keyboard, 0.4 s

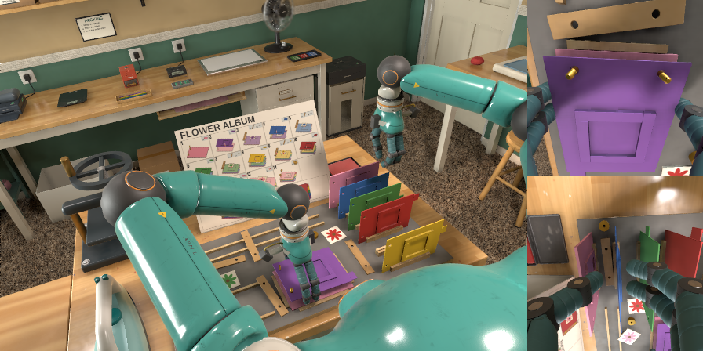R 261 574 829, 0 100 1, 35 1 -94, 22, tips 0 -20 146, 12 19 146, -12 18 146. L 13 712 570, 3 100 3, -34 -2 94, 110, tips 0 66 146, 12 -62 147, -12 -62 147. Base. Camera 1638, -6 59 81, 100 10 0

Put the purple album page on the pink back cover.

R> x1 L> f6 x15 thumb 0 2 -1 index 0 -1 0 middle 0 -1 0
